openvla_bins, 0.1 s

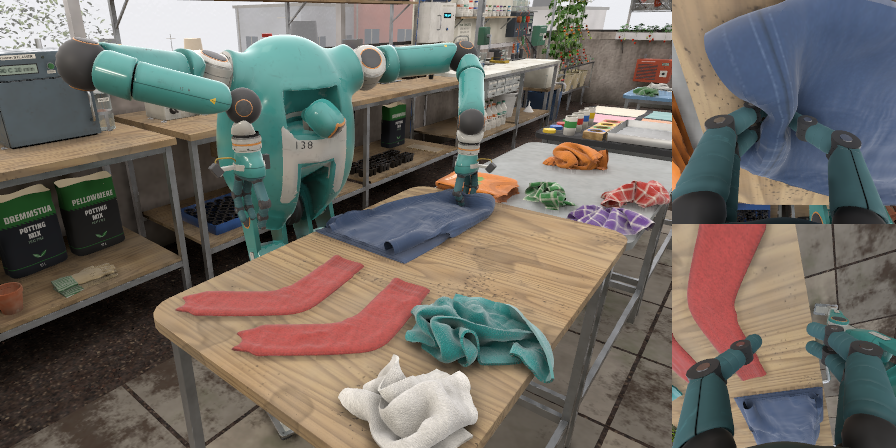R -176 -14 1033, 4 94 34, -59 -25 77, 49, tips 0 -34 146, 12 33 147, -12 33 147. L 374 -65 1412, 0 93 38, -65 29 -70, 5, tips 0 9 142, 12 -13 144, -12 -14 145. Base. Camera 1317, -1 -92 -39

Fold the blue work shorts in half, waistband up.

128 128 128 128 128 128 100 128 128 128 128 128 128 128 128 128 128 128 127 128 128 128 0 128 128 128 128 128 128 128 128 128 128 128 128
